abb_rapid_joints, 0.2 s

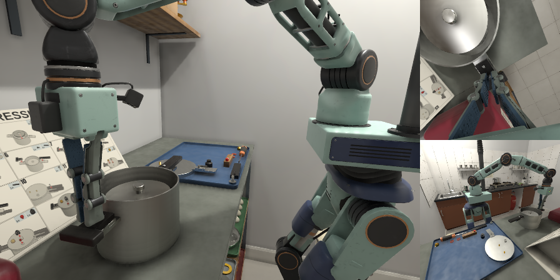R joints -47 59 -2 56 2 65 151, 489 473 940, 0 0 -100, -96 27 0, 8. Torso joints 402. Base. Camera 235 719 1124, 25 -94 -23, -97 -26 2
MoveAbsJ [-46.6,58.7,-1.7,55.9,1.7,65.2,150.7], vmax, fine, tool0;
g_MoveTo 7.9;
Set_torso [401.8];
Set_base [0.0,0.0,0.0];

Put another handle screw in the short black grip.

MoveAbsJ [-46.7,58.6,-1.7,56.1,1.7,65.1,150.7], vmax, fine, tool0;
g_MoveTo 16.1;
